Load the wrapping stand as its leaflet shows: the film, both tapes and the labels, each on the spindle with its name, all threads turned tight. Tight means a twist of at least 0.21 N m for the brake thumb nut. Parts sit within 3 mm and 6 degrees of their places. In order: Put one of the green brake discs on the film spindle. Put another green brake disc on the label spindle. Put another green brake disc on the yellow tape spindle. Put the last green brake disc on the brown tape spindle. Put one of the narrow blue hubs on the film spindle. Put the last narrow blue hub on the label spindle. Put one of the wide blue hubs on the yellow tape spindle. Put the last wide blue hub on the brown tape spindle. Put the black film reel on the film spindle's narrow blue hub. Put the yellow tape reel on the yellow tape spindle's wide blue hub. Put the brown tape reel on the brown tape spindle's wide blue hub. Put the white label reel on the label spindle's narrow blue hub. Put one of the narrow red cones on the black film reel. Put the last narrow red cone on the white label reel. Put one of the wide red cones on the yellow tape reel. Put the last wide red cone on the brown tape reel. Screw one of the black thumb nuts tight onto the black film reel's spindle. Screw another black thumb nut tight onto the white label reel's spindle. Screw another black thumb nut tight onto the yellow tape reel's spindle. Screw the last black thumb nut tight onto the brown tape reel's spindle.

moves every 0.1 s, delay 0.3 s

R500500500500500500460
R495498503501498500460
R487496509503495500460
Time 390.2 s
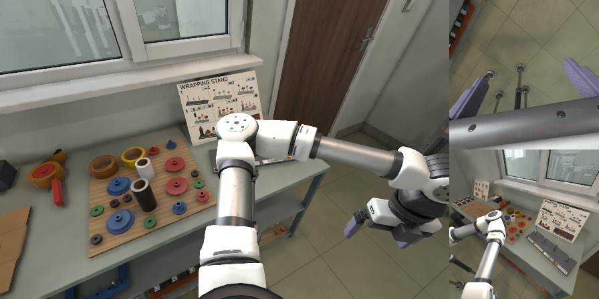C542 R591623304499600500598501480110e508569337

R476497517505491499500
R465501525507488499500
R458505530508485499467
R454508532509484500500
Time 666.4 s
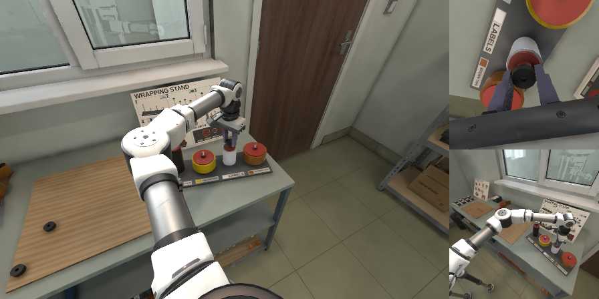C542 R505633405500600500435501576030e461571326

R497500501501560501500
R497500501502560501500
R497500501502560501500
R497500501502560501500
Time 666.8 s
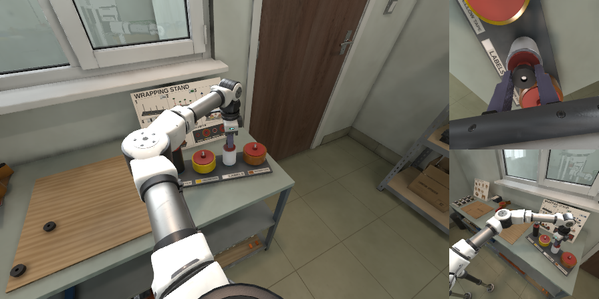C542 R505633405501600499511501599030e461572326

R497500501501560501500
R497500501501560501500
R497500501502560500500
R498500501502560500500
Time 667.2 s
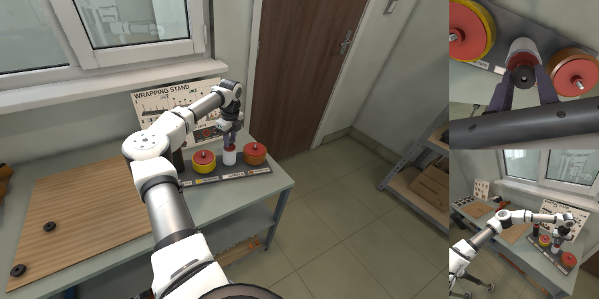C542 R505634405500600499580500559030e460573326

R498500501502556500500
R498500501501537501500
hold
R497499501500503500500
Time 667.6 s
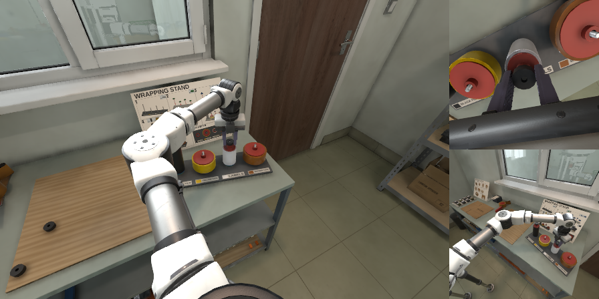C542 R505634405500600500599499483030e460574326

hold
hold
hold
R498499500501500500511
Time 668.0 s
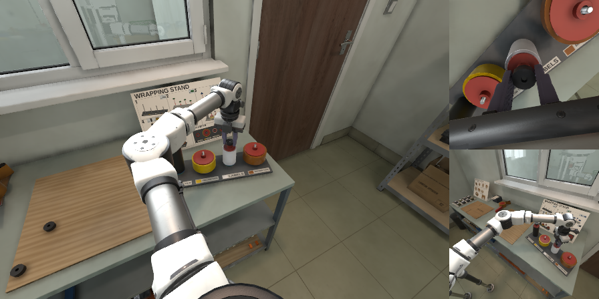C542 R505634405500600499595500469030e460574326

hold
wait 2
R500500500
hold
R500501500499488500500
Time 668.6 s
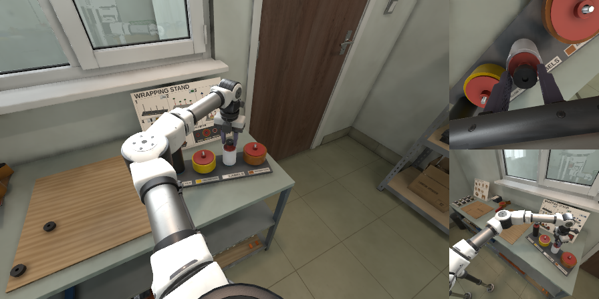C542 R504633405500600500595500469041e460574326

R500500500499466500500
R500500501499448500500
R500500500499441500500
R500500500499440500500
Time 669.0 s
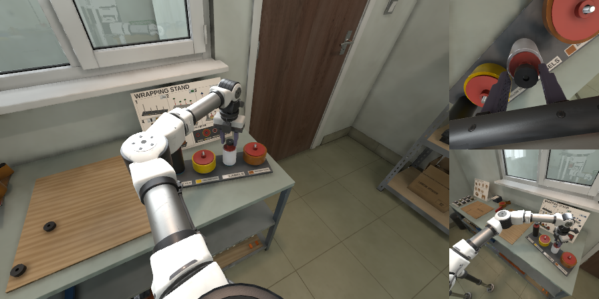C542 R504634405500600500598500480041e460573326

R500500500500441500500
R500500500500441500500
R500500500499441499500
R500500500499440499500e499501499
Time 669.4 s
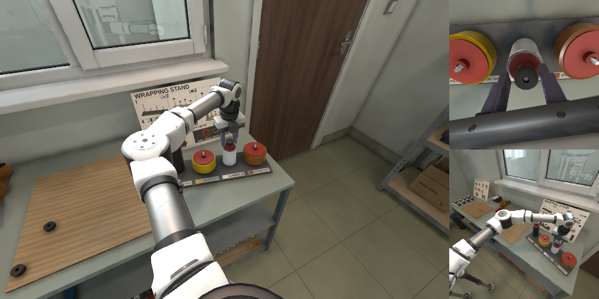C542 R504634405500600500583500556041e460572326

R500500500499440499500
R500500500499440500500
R500499500499441500500
R501499500499441500500
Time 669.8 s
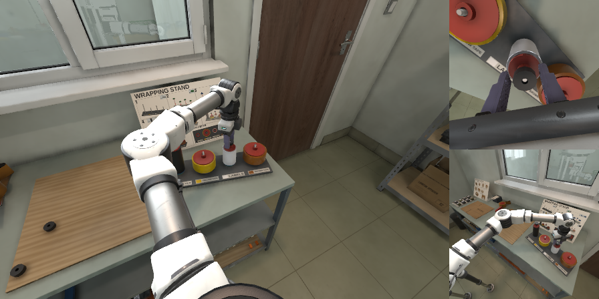C542 R504634405500600500515500599041e460572326

R500500500499441500500
R500501500500440500500
R500501500500440500500
R500500500500440499500
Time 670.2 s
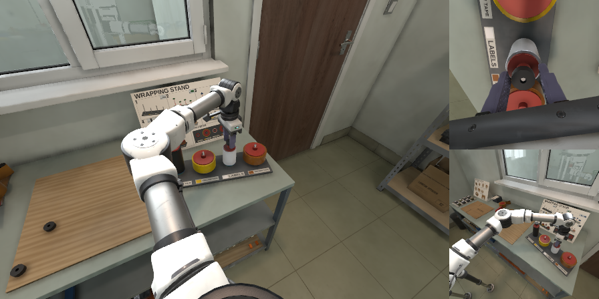C542 R504633405500600499438500578041e461571326

R500499500499441499500
R500500500499441500500
R500500500499441500500e502499502
R500500500499440500500
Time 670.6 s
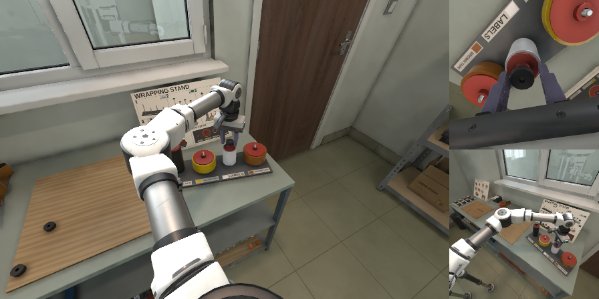C542 R504634405500600500400500507041e460569326

R500500500499440499500
R500500500499440500500
R501500500499441500500
R501500500499441500500
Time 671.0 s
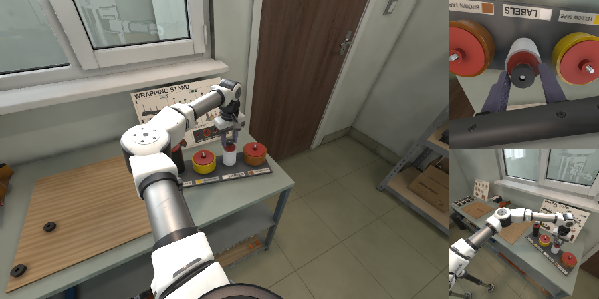C542 R504634405500600500427500432041e461569326

R500500500500441500500
R500500500500440500500
R500500500499440500500
R500500500499453499500
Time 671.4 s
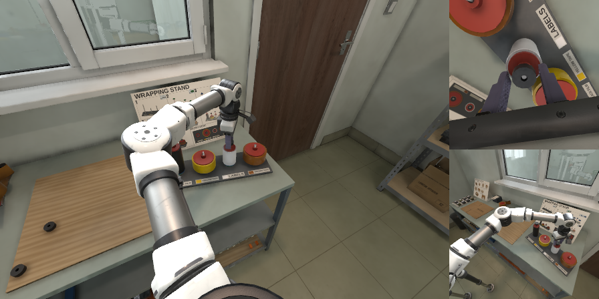C542 R504634405500600500500500400041e461567326

R500499500500475499500
R499500500500492500500
hold
R500500500500500500494
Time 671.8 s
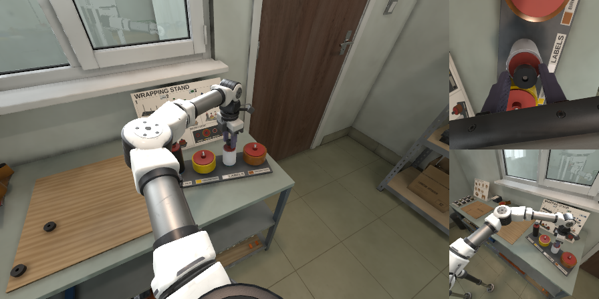C542 R504634405500600500565500424041e461565326

hold
hold
R500500500500501500494
hold
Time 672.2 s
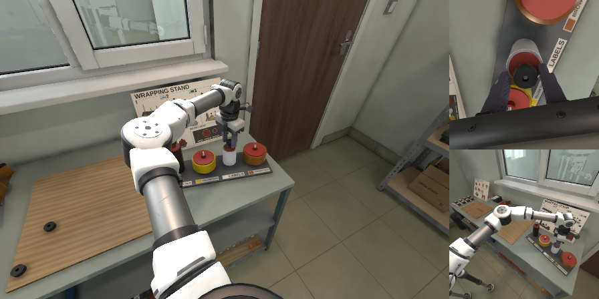C542 R504634405500600500568500426041e461565326

R499500501500500500494
hold
R499500501500500500494
R499500501500512500500
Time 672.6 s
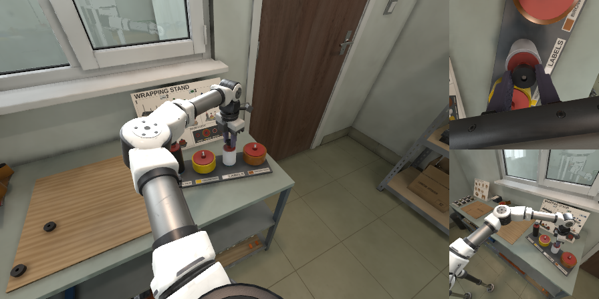C542 R504634405500600500567500426031e461565326

R499500501501534501500
R499501501501552501500
R499501501501559501500
R499501501501560501500
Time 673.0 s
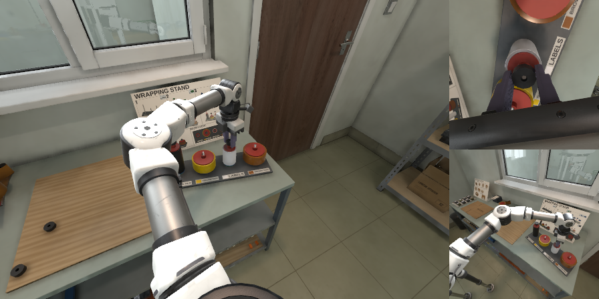C542 R504634405500600500552500414031e461565326

R499501501502560500500
R499501501502560500500
R499501501502560500500
R499500500502560500500
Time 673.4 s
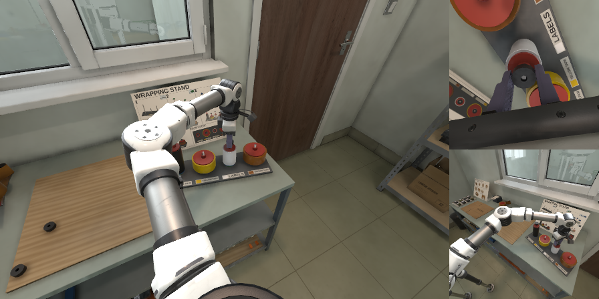C542 R504634405500600499473499404031e461567326

R499500500502560500500
R499501500501560500500
R498501500501560500500
R498501500501560500500
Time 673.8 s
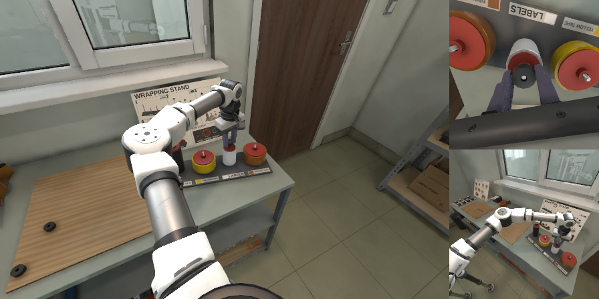C542 R504634405500600500411500455031e461569326

R498501500501560500500
R498501500501560500500
R498501500501560500500
R497501500501560500500
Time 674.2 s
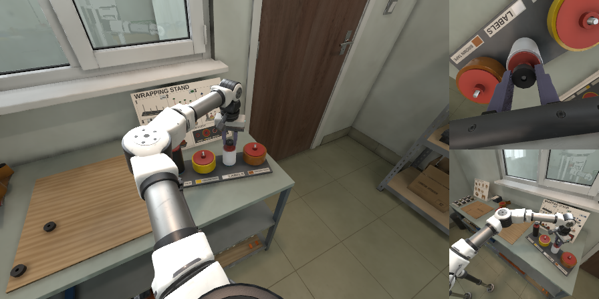C542 R505634405500600500407500536031e461570326

R497501500501559501500
R497501500502559501500
R497501500502560501500
R497501501502560501500
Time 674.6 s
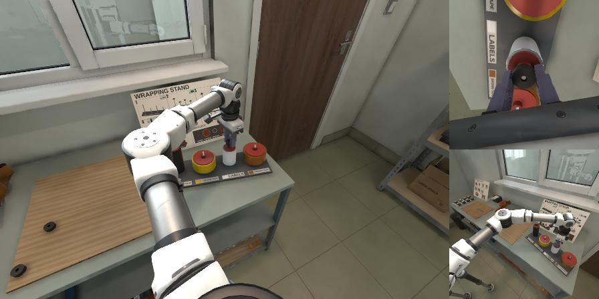C542 R505634405501600499463501593031e461572326

R497500501501560501500
R497500501501560501500
R497500501502560501500
R498500500502560500500
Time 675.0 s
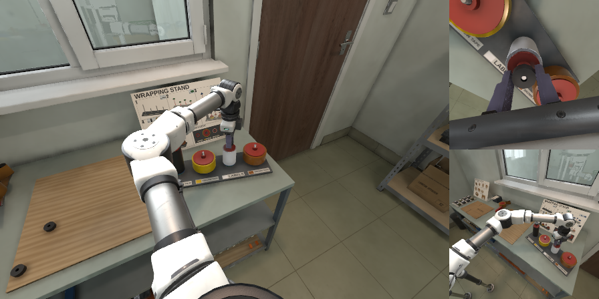C542 R505634405501600499543500590031e460573326

R499500498501560501500
R499500497500548501504
R499501496499528501500
R499501495499511500504
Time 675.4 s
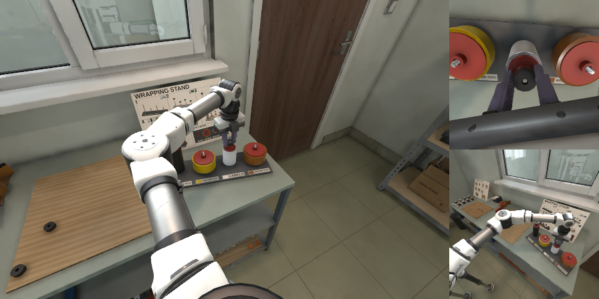C542 R504634406500600501595499531030e460573326

hold
hold
R498501495498500500500
hold
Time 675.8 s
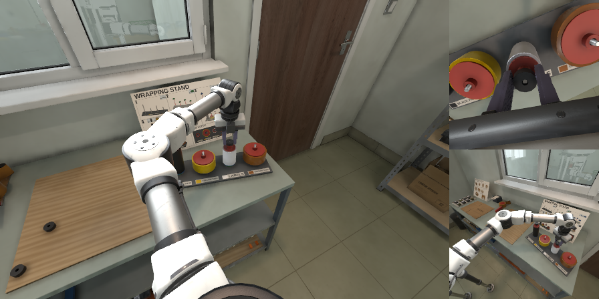C542 R504634406500600502600500507031e460573326

hold
R498501495498512501500
R498501495498521501500
R497501496499518500500
R497501498499508500504
hold
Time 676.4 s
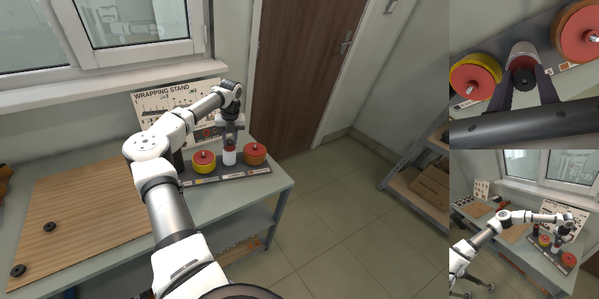C542 R505634406500600501600500494031e460573326

hold
hold
hold
hold
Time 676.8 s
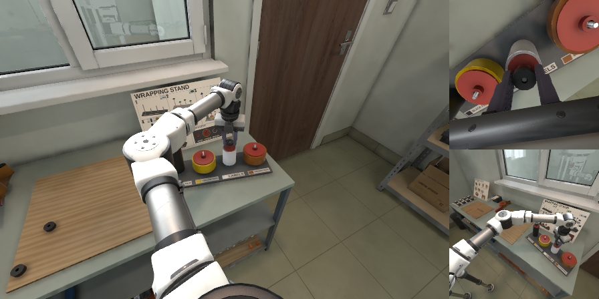C542 R505634405500600500599500487031e460574326

hold
R497501499500500500510
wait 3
R501500500500488500500
R501499500499468500500
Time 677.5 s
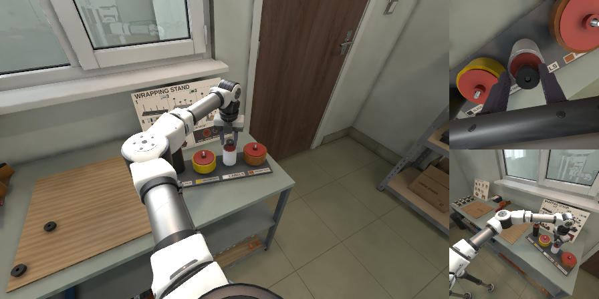C542 R504634405500600500599500487041e460574326

R500499500499451500500
R500500500499444500500
R500501499499443500500
R500500500499443500500e500503500
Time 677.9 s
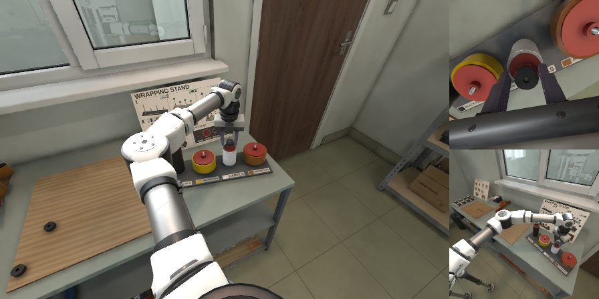C542 R504634405500600500599500514041e460573326

R500500500500443500500
R500500500500443499500
R500500500500455499500
R500499500499476500500
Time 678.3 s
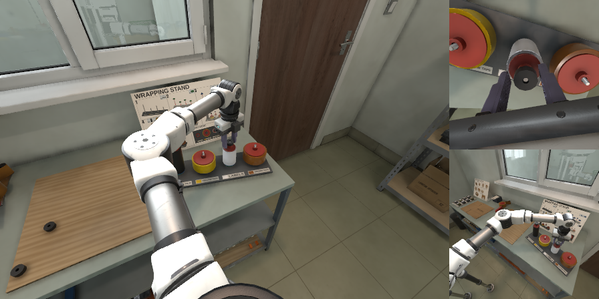C542 R504634405500600500560501580041e460574326

R500500500
hold
R500501500500500500494
hold
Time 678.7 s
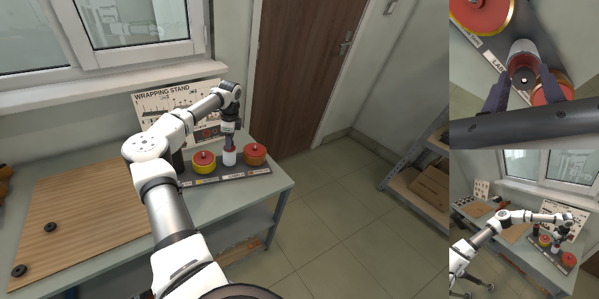C542 R504635405500600500513500599041e460574326

hold
R500500500501501500494
hold
R500500500500500500494
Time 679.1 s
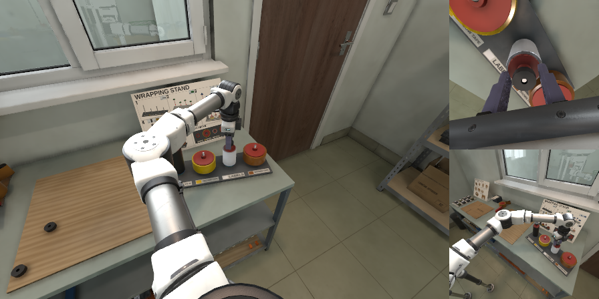C542 R504635405500600499513501599035e460574326

hold
R500500500500500500494
R500500500500511500500
R500500500500530500500
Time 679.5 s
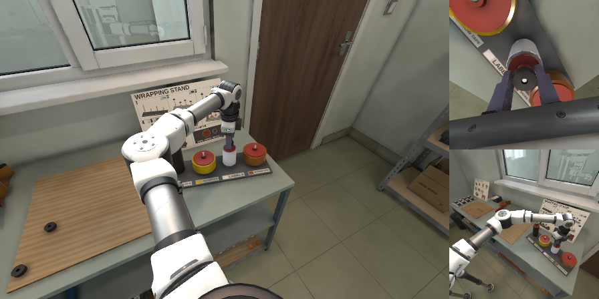C542 R504635405500600500514500599031e460574326

R500500500501546500500
R501500500501553500500
R500500499500543500500
R500500499500524500500
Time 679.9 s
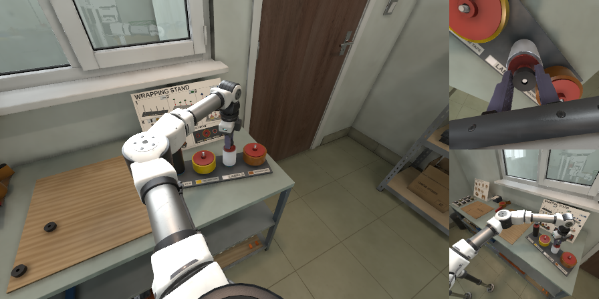C542 R504635405500600500546500589029e460574326

hold
hold
hold
R499499499500500500517
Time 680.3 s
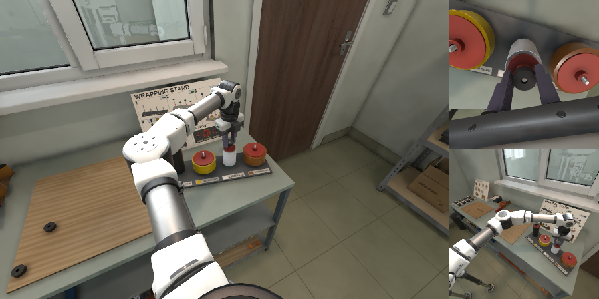C542 R504635405500600500576500565031e460574326

hold
hold
hold
hold
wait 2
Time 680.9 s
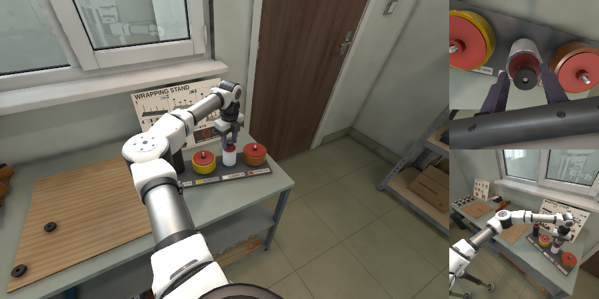C542 R504635405500600500576500565048e460574326

hold
R500488500
R499478499500500500504
R492477494500498500500
R482486488500496500500
R469494481500493500500
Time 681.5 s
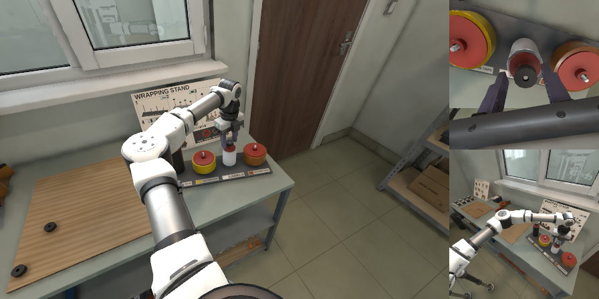C542 R504630405500600500576500565048e460572326

R460498474500490500500
R453501470500489500500
R451503469499489500500
R451504469499489500500
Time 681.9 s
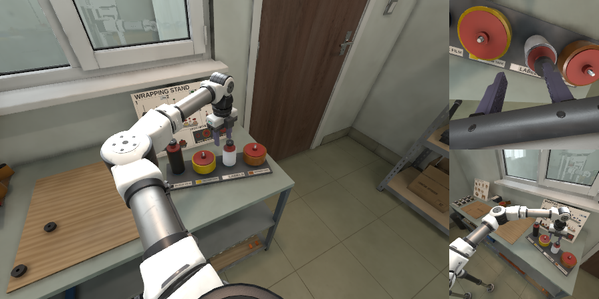C542 R493627398500600500570500571052e449570319

R451505469499488500500
R451506469500488500500
R450507470499488500500
R450507470499489500500
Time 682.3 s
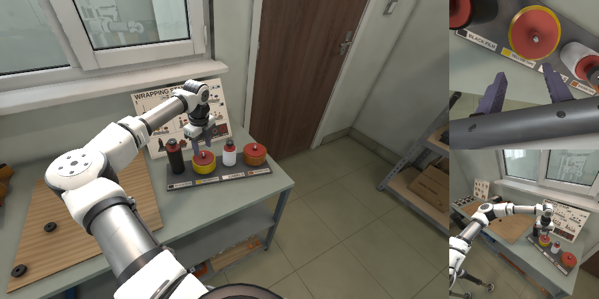C542 R474628385500600500558500581052e434570304

R450507471499489500500
R451508471500489500500
R450508472500488500500
R450509472500488501500
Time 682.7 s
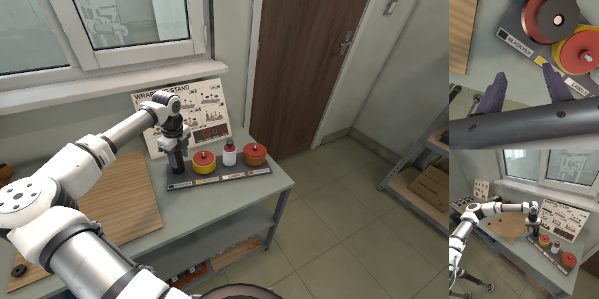C542 R454631373500600500544500590052e424571288

R449509472499488501500
R450509472499489500500
R449508473500489500500
R449509473500489500500
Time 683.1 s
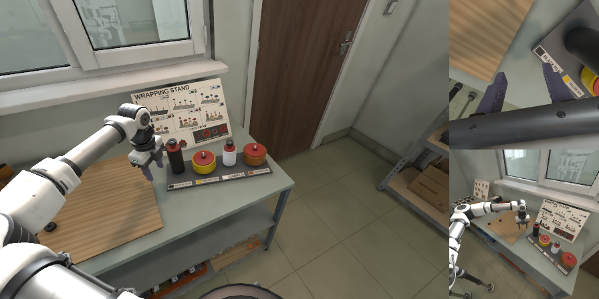C542 R434634362500600500529500596052e418572273

R449510474500488500500
R449511475500488500500
R448511475500489500500
R448510476500489500500
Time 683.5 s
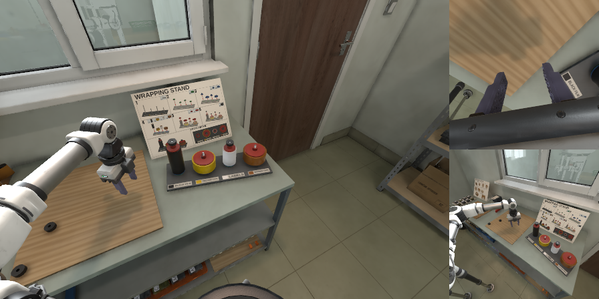C542 R414638351500600500514500599052e415574261

R448511477500488501500
R448512478500488501500
R447513479500489500500
R447513481500489500500
